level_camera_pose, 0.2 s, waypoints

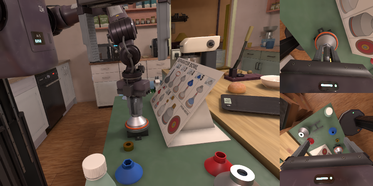R -25 20 263, 0 100 0, -94 0 34, 110. L -34 255 543, 0 100 0, 89 0 -45, 24. Base. Camera 1179, -2 32 95, 100 7 0
R494505316500600500406500534110 L491564386500600500589500455024 B500500500

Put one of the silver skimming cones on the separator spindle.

R494505316499600500406499534070 L491564386500600500589500455037
